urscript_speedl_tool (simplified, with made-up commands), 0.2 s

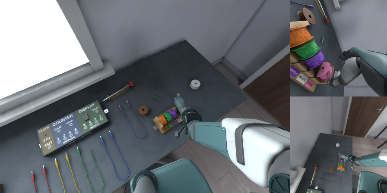R 198 640 275, 38 85 37, -45 -18 88, 68, tips 15 6 124, 21 88 125, 4 88 125. Base. Head 72 63. Camera 735, 0 89 45, 100 0 0

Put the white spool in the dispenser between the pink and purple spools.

speedl(in_tool([-0.090, 0.036, 0.009, 0.00, 0.42, 0.85]), a=5)
rq_move(74)
set_thumb([0.000, 0.000, 0.000])
set_index([0.000, 0.000, 0.000])
set_middle([0.000, 0.000, 0.000])
set_base([0.000, 0.000, 0.00])
set_head([0.00, 0.00])
